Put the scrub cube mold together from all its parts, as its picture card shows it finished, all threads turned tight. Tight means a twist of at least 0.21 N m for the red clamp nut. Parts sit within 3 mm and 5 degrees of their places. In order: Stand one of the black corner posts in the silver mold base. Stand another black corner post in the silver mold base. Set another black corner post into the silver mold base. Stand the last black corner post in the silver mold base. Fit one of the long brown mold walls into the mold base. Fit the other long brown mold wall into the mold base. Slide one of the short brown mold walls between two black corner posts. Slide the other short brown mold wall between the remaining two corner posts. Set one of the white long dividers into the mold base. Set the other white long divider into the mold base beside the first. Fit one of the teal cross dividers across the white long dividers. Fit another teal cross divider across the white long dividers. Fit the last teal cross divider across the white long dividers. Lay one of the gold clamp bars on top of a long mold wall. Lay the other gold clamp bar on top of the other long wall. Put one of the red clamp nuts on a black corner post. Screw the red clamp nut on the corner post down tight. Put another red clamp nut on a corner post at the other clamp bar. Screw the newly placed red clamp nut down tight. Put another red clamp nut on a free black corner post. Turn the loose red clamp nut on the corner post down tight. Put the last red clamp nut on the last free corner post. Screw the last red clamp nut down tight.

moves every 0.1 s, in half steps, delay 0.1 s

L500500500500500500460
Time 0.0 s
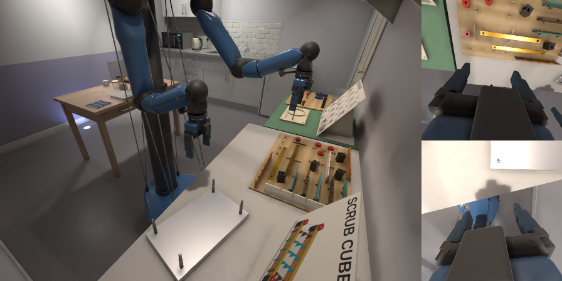C532 R488607406500600500443500418094e428574454 L597584464500600500443500418094e536551509

L506500493500500500460
L518500482500500500460
L532498474500498500500
L546498469500496500460
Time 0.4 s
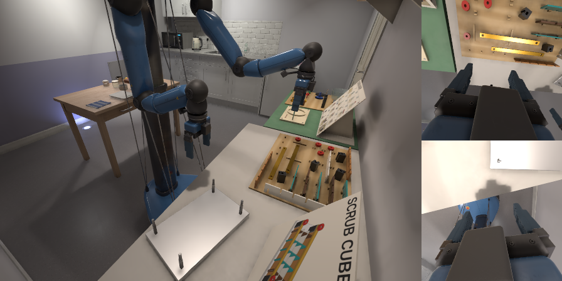C532 R488607406500600500443500418094e428574454 L600584461500600500443500418076e538549507

L543500479500496500463
L534500499
L520498524498496499500
L507496548
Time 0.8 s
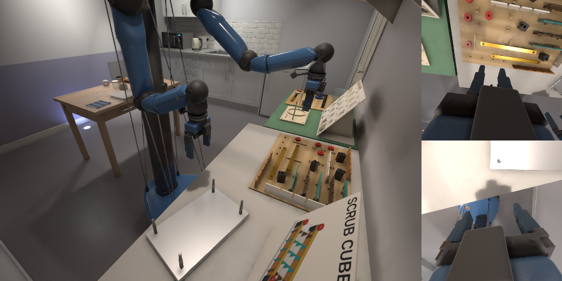C532 R488607406500600500443500418094e428574454 L609584459499600500446500416032e544541504

L499500556501496498500
L495500546
L494500529
hold
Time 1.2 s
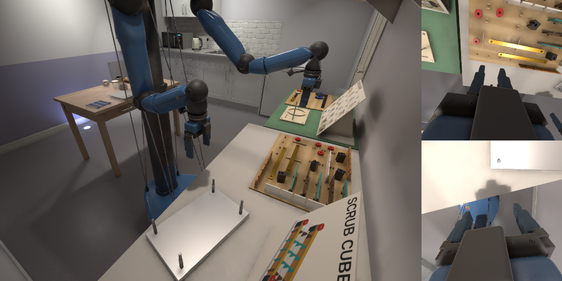C532 R488607407500600500443500418094e428574454 L608584469500600500448500415032e543546509

L500500500
hold
hold
B500501498
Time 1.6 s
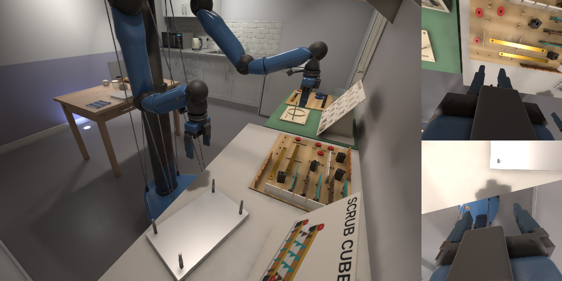C532 R488607406500600500443500418094e428574454 L608584470500600500448500415032e542547510

B499502493
B497504485
B496506477
B495508470
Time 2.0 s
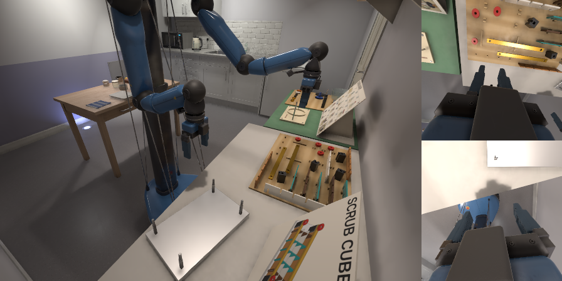C532 R485607406500600500441500419094e427574455 L607585466500600500445500416032e542547509

B494510464
B493512457
B492513451
B491515445
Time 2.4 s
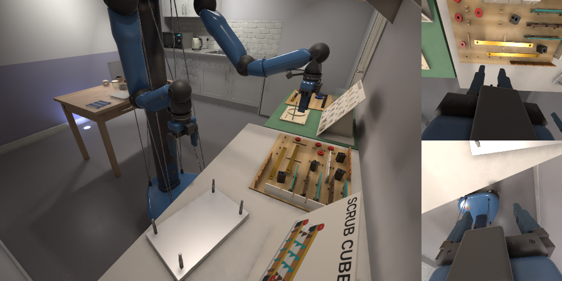C532 R472607407500600500432500427094e421574462 L601584451500600500435500424032e542546502

B490516440
B490518434
B489519430
B489520427
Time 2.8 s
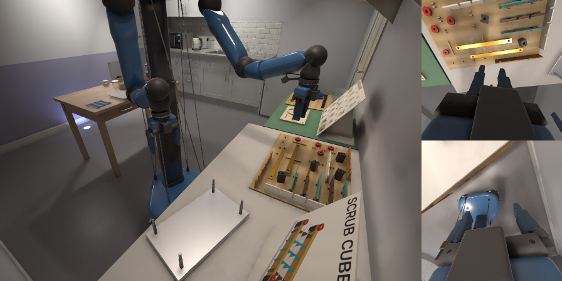C532 R452607411500600500419500442094e413574474 L587584430500600500422500437032e539546492

B488521424
B488522422
B487522420
B488522418
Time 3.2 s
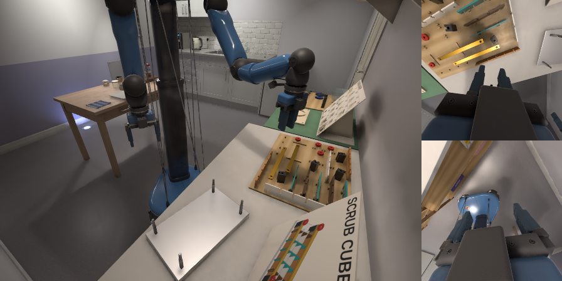C532 R430607422500600500407500462094e407574492 L566584409500600500409500458032e534546480

B488522418
B487523418
B487523419
B488522421
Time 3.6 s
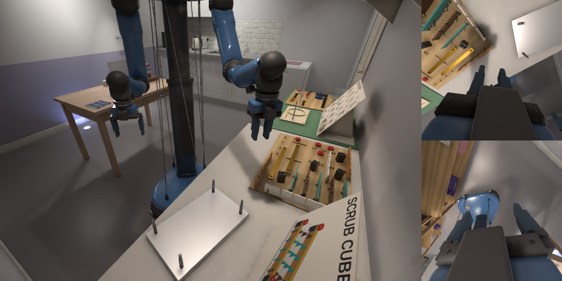C532 R409607439500600500401500487094e405574512 L537584391501600500402501482032e524546469

B489521424
B488520426
B489519429
B490518433
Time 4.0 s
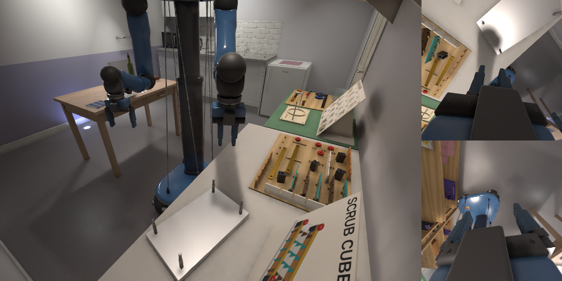C532 R395607458500600500401500510094e407574531 L508584383500600500400500505032e514546461

B490517438
B491515444
B492514449
B493512456
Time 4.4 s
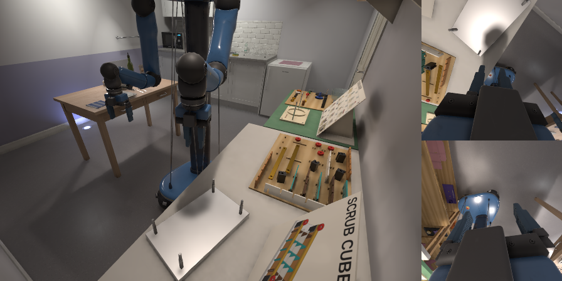C532 R387607476500600500404500529094e413574546 L484584381500600500403500524032e503546456

B493510462
B495508469
B496506476
B497504483
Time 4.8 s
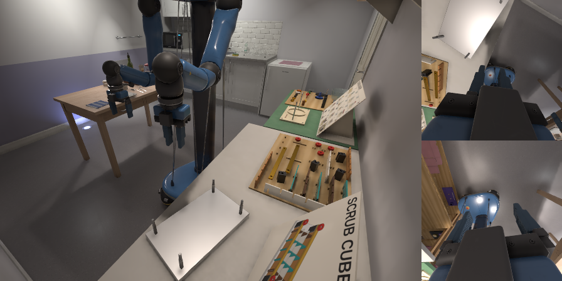C532 R384607487500600500408500539094e418574554 L470584381500600500406500534032e497546454

B498503490
hold
hold
hold
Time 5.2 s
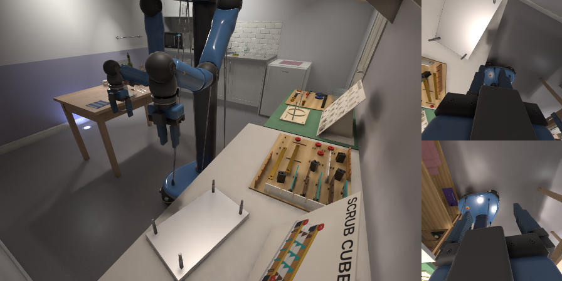C532 R383607490500600500409500541094e419574556 L467584382500600500407500537032e495546454

hold
hold
hold
R500504500 L500504500
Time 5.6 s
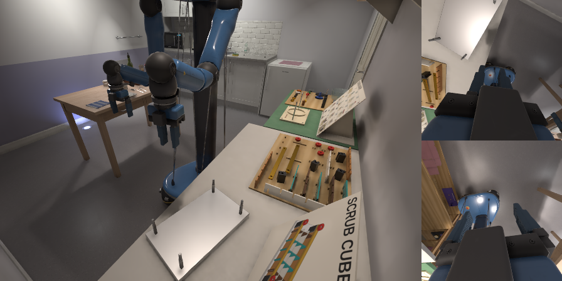C532 R383607489500600500409500541094e419574556 L467584382500600500407500537032e495547454

R500514500e500514500 L500514500e500514500
R502526501e500530500 L500526500e500530500
R500536500e500540500 L500536500e500540500
R500544500e500542500 L500544500e500542500
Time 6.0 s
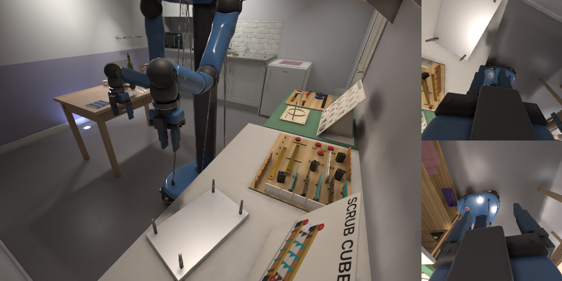C532 R383612489500600500409500541094e419577556 L467589382500600500407500536032e495550454

R500552500e501542502 L500552500e501544502
R500548500e501540502 L500548500e501542502
R500540500e500540500 L501540502e500540500
R500538500e500540500 L501538502e500540500
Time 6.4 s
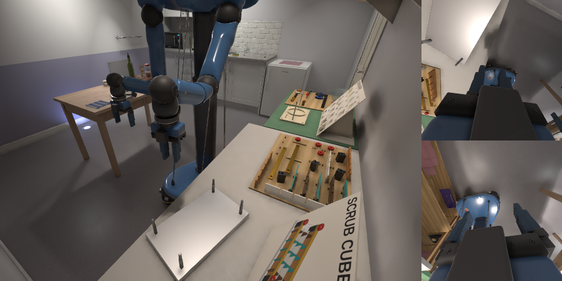C532 R383621489500600500409500541094e419586557 L467599382500600500407500537032e495559454

R499540502e500540500 L500540500e500540500
R500538500e500540500 L500538500e500540500
R500538500e500540500 L500538500e500540500
R500538500e500540500 L500538500e500540500
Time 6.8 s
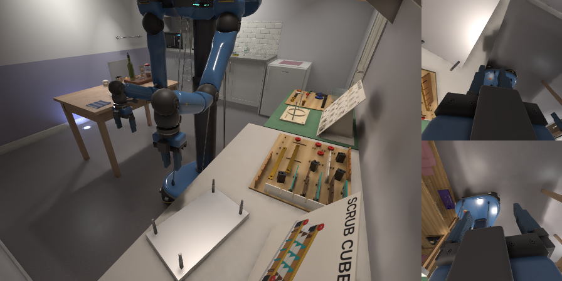C532 R383631489500600500409500541094e419595557 L467608382500600500407500537032e495568454

R500540500e500540500 L500540500e500540500
R500538500e500540500 L500538500e500540500
R500536500e500540500 L500536500e500540500
R500538500e500540500 L500538500e500540500
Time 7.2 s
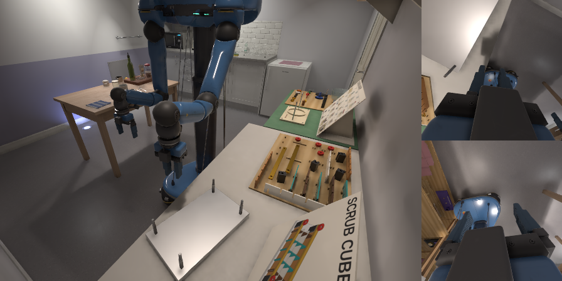C532 R383640489500600500409500541094e419604557 L467617382500600500407500537032e495577454

R500540500e500540500 L500540500e500540500
R502540501e500540500 L500538500e500540500
R501536502e500540500 L500536500e500540500
R499528502e499540498 L502528501e501538498
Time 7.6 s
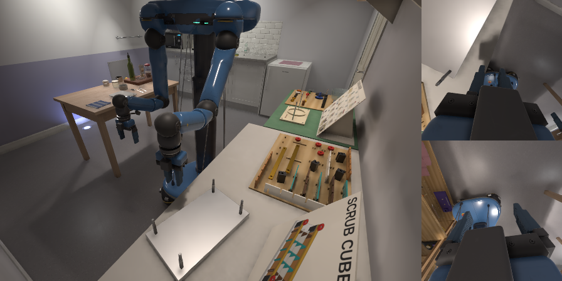C532 R383649489500600500409500541094e419613557 L467626382500600500407500537032e495586454

R500518500e499530498 L501518502e501528498
hold
hold
L500500500
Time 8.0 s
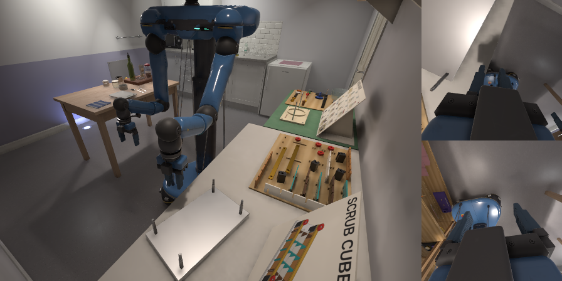C532 R383652489500600500409500541094e419619556 L467629382500600500407500537032e495592454

hold
hold
L503486497
L511474491
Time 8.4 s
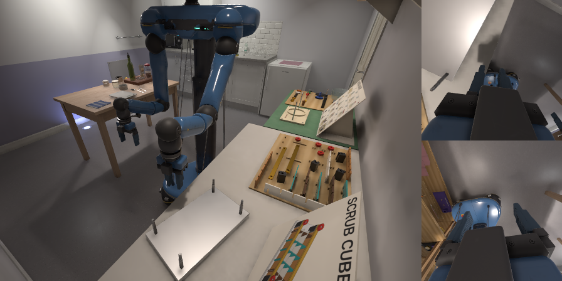C532 R383652489500600500409500541094e419619556 L467629382500600500407500537032e495591454

L530470475500494500500
L546474461500486500500
R500500500 L554484455500480500500
L557490454500476500500
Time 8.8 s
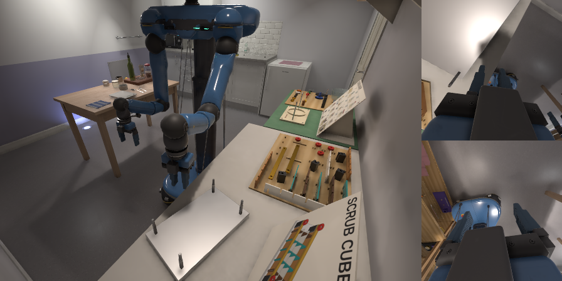C532 R383652490500600500409500541094e419619556 L474623375500600500405500530032e497588449

L546496463500480500500
L533498472500486500500
L537498471498484499500
L555498461498478499500
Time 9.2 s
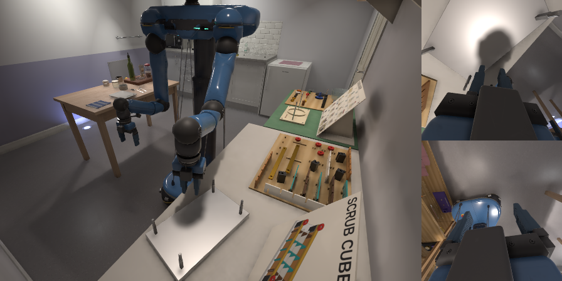C532 R383652489500600500409500541094e419619556 L484622367500600500401500516032e501582443

L575500455500472500500
L592500453500466500500
L601500460500464500500
L602498469498464499500
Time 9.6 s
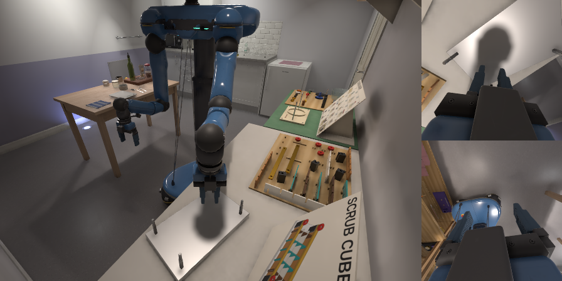C532 R383652489500600500409500541094e419619556 L501622358500600500400500493032e509575437

L604498479498464499500
L607498489500466500500
L608500499500466500500
L607500510498464499500
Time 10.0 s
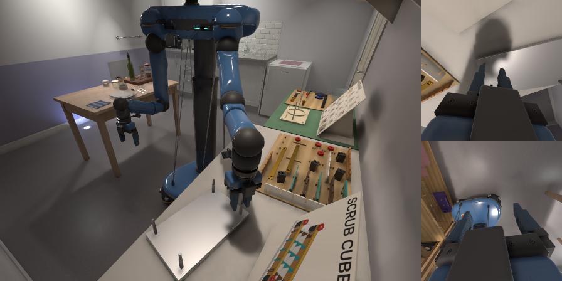C532 R383652489500600500409500541094e419619556 L525622353500600500406500466032e520569433

L605500519500464500500
L605498526500464500500
L603498531500464500500
L602500537500466500500
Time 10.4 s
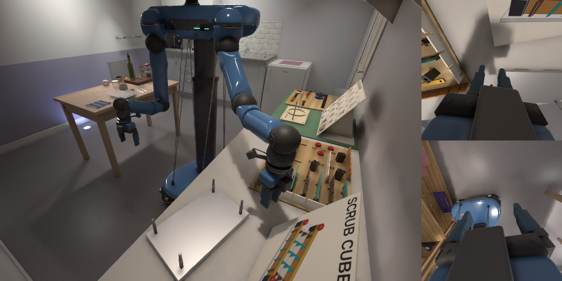C532 R383652489500600500409500541094e419619556 L549622358500600500419500441032e532571435

L598500542501466498500
L597500548501464498500
L594500551500464500500
L592500555500464500500
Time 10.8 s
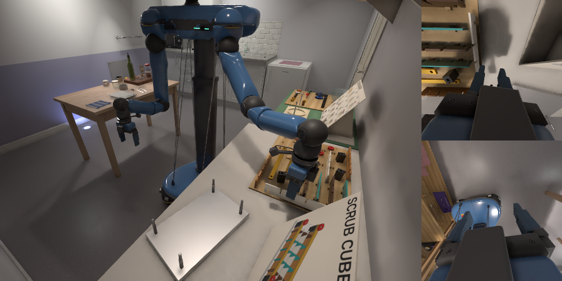C532 R383652489500600500409500541094e419619556 L570622367500600500438500421032e543576441

L592500557500466500500
L591500561500466500500
L588498562500470500500
L585498566501478498500
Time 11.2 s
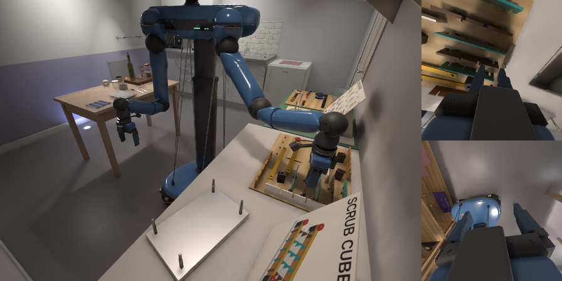C532 R383652489500600500409500541094e419619556 L591622380500600499461499408032e553581448

L585500568501488498500
L584500570
L582500571
L580500570
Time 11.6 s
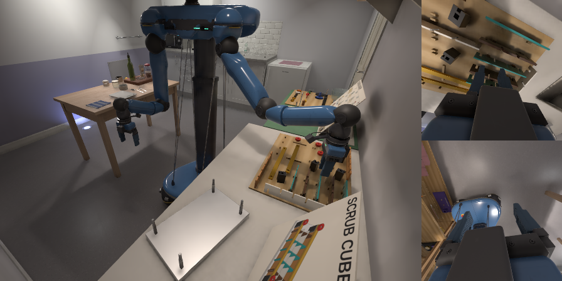C532 R383652489500600500409500541094e419619556 L610622395500600499468500405032e562583456

L579498572
L579498574
L579500574
L579500574
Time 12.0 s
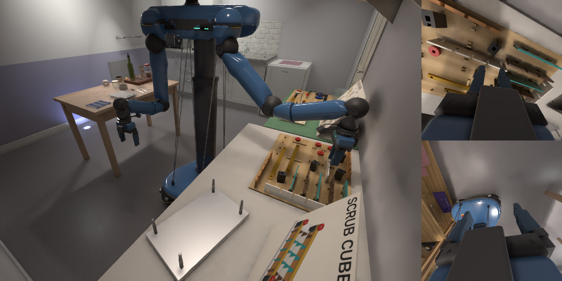C532 R383652489500600500409500541094e419619556 L627622412500600500468500405032e570584464

L578500576
L577502574
L574506569
L567514565
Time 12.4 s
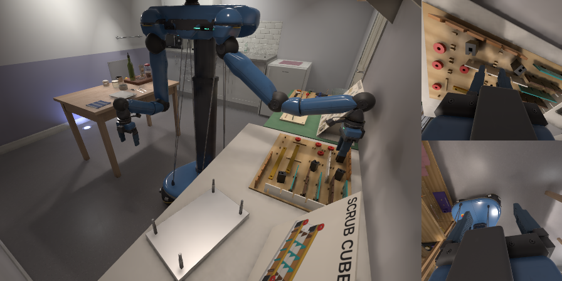C532 R383652489500600500409500541094e419619556 L645623428500600500468500405032e579581472

L548522549
L529526529
L513522512
L503514503
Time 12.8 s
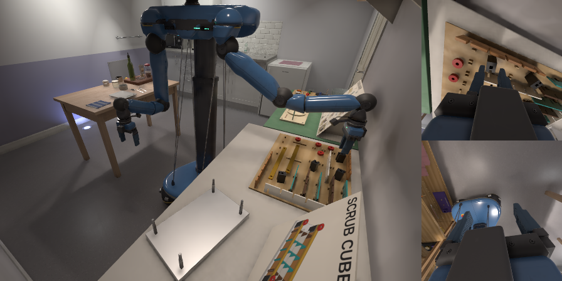C532 R383652490500600500409500541094e419619556 L654628437500600500468500405032e585578477

hold
L500502500
hold
hold
L501508498
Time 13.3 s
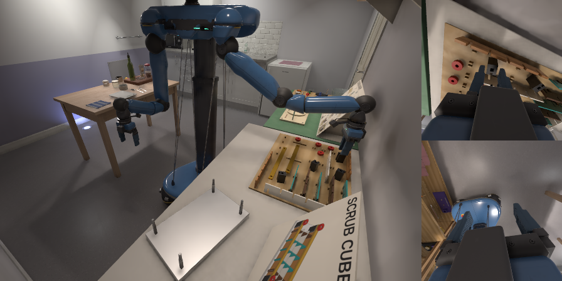C532 R383652489500600500409500541094e419619556 L654629437500600500468500405032e585578477

L499520498501500502500
L498526499
L500526500
L500524500
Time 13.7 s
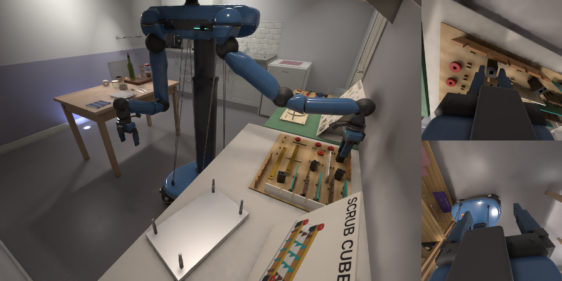C532 R383652489500600500409500541094e419619556 L654633437499600500468500405032e585577476

L500518500
L500512500
L500506500
hold
